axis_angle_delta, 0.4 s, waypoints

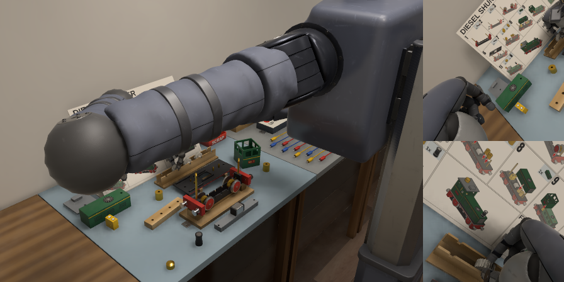R 602 -32 52, 0 0 -100, 100 -2 0, 0, tips 15 36 124, 16 58 125, 7 44 69, -9 40 61, -20 39 55. L 440 299 261, 0 0 -100, -94 34 0, 34, tips 15 -13 125, 15 -80 125, 6 -44 74, -10 -40 66, -21 -39 59. Base. Camera -257 766 774, 58 -66 -48, -75 -66 0

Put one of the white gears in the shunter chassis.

right position: 0.0 0.0 0.9; gripper: 0.0; thumb: 0.1 0.9 -0.3; index: 0.1 -0.8 -0.3; middle: 0.0 0.0 -0.3; ring: 0.0 0.0 -0.3; little: 0.0 0.1 -0.3
left position: 0.0 0.0 0.0; gripper: 3.5; thumb: 0.0 0.0 0.0; index: 0.0 0.0 0.0; middle: 0.0 0.0 0.0; ring: 0.0 0.0 -0.1; little: -0.1 0.0 0.0
base: 0.0 0.0 0.0
